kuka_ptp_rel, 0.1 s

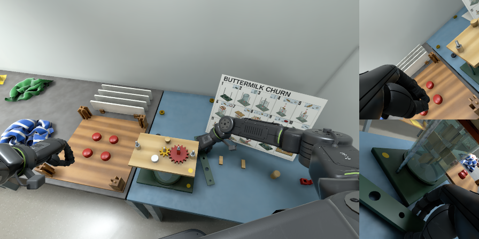R joints 41 46 -76 74 105 -46 -82, 449 -209 30, 0 0 -100, 7 100 0, 27, tips 12 18 105, 21 58 106, 5 58 105, -8 34 51, -17 33 46. L joints 15 75 -25 140 53 -64 35, 397 233 293, 0 0 -100, -92 39 0, 0, tips 13 -36 104, 20 -43 105, 5 -42 105, -8 -34 51, -18 -34 46. Torso joints 855. Base. Camera 127 -19 738, 60 -15 -79, -25 -97 0

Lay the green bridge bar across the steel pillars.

R: PTP_REL {A1 0.03, A2 0.04, A3 0.01, A4 0.07, A5 -0.02, A6 -0.02, A7 0.07}
R: GRIP(12.1)
R: SET_ring({ring_x 0.1, ring_y -0.1, ring_z -2.2})
R: SET_little({little_x -0.3, little_y 0.0, little_z -1.2})
L: PTP_REL {A1 0.03, A2 -0.06, A3 -0.02, A4 -0.02, A5 -0.02, A6 -0.04, A7 -0.02}
